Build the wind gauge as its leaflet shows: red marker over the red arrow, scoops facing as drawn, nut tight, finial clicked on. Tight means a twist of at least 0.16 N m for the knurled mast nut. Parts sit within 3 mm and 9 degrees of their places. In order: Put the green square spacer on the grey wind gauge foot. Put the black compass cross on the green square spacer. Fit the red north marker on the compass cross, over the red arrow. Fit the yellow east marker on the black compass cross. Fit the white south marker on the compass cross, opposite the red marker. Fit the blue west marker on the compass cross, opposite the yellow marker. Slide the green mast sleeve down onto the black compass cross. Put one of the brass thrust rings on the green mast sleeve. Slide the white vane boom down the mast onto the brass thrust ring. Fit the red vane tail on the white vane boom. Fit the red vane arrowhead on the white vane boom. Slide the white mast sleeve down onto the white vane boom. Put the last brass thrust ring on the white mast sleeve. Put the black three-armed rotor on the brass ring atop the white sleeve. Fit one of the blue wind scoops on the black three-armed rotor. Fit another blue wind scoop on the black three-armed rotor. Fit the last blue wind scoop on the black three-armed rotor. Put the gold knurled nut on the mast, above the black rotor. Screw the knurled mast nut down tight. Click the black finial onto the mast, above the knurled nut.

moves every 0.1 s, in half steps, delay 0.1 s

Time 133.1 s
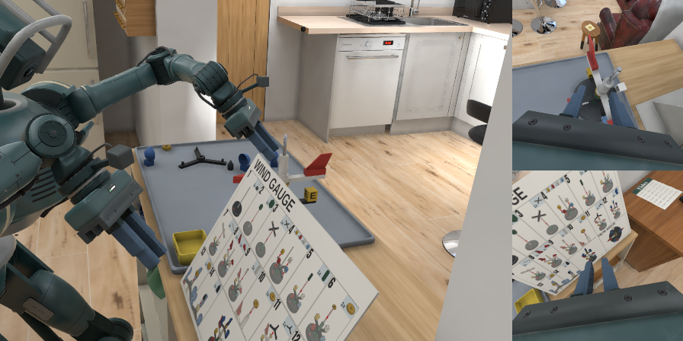C524 R467600398566574487481500402016e386589352 L512606515567573489484500401043e439576587

L500528612500484500500e452520560
L501526610501482502500
L501524613501480502500
L501528613500478500500
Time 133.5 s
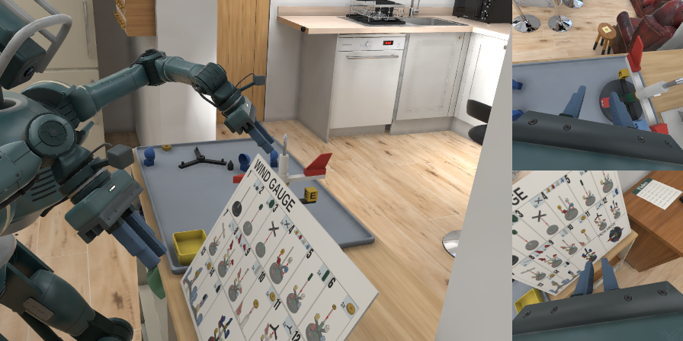C524 R467600398566574487481500402016e386588352 L512611539568573497496500400043e429581600

L500528612500478500500
L501526613500478500500
L501524613500478500500e456514527
L501526613501478502500
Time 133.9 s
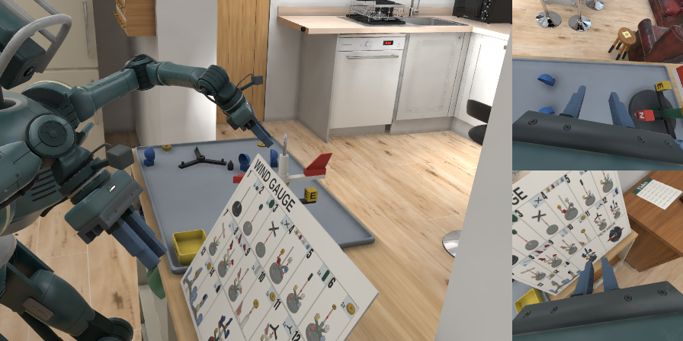C524 R467600398566574487481500402016e386588352 L512617564568573508512499401043e418587609

L500524612500476500500
L500526612500478500500
L498528613500478500500
L498526613500478500500
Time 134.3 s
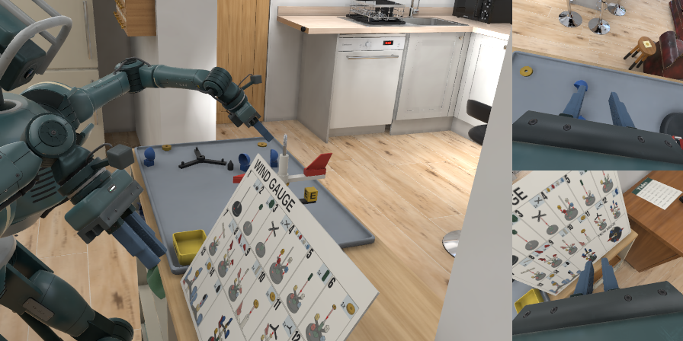C524 R467600398566574487481500402016e386589352 L512623589565574519529499404043e410591613

L499526614500480500500
L500526612503482500500e485504506
L500526612503482500500
L499524607500482500500
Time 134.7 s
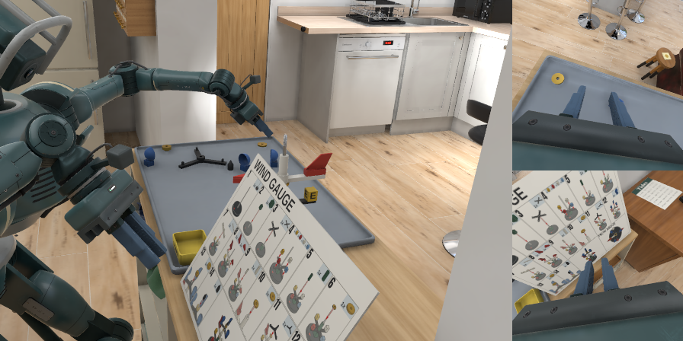C524 R467600398566574487481500402016e386589352 L512629613561574529543500410043e405594616

L499524600500484500500
L500518584500490500500
L500512557500494500500
L499508533502496499500
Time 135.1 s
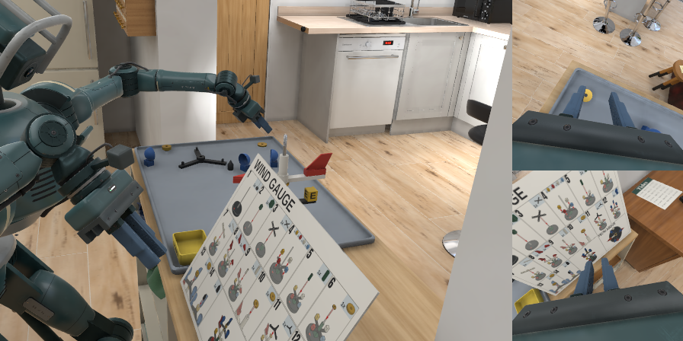C524 R467600398566574487481500402016e386589352 L511634633558574535552500415043e404595616

hold
hold
hold
L500518500
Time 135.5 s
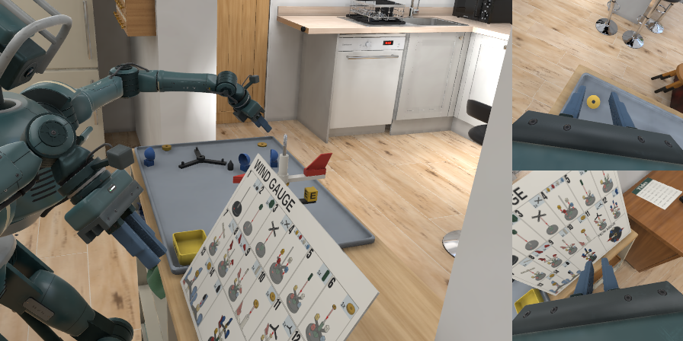C524 R467600398566574487481500402016e386589352 L511635639557574536554500416043e405596616

L501538502
L500550503
L500548500
L500540500
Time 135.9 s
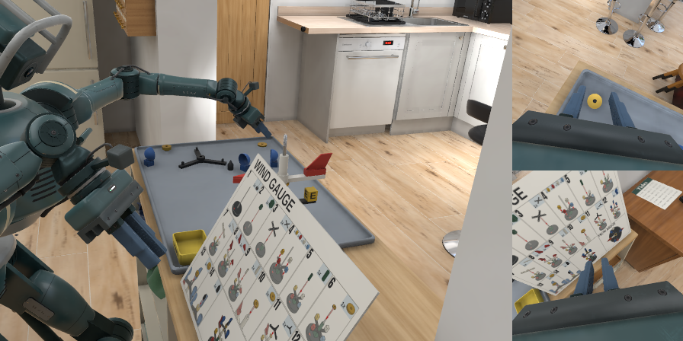C524 R467600398566574487481500402016e386589352 L511642640557573537554500416043e405597616

L500532500
L500518500
hold
hold
